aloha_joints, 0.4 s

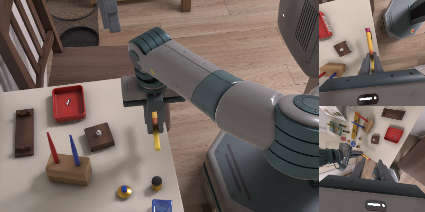R joints 99 28 -70 92 -67 86 -119, 597 -12 1062, -5 52 -86, 13 -85 -52, 50. L joints 120 37 -117 113 112 -74 149, 540 175 902, -3 -3 -100, -99 14 2, 13. Torso joints 558. Base. Camera 681 789 1787, -15 -60 -79, -97 24 0
[2.096, 0.647, -2.037, 1.965, 1.949, -1.284, 2.599, 0.10, 1.729, 0.490, -1.225, 1.604, -1.162, 1.493, -2.069, 0.39, 0.558, 0.000, 0.000, 0.000]

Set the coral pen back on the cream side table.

[2.022, 0.604, -2.097, 2.020, 1.800, -1.202, 2.717, 0.00, 1.731, 0.490, -1.226, 1.603, -1.161, 1.497, -2.070, 0.39, 0.558, 0.000, 0.000, 0.000]
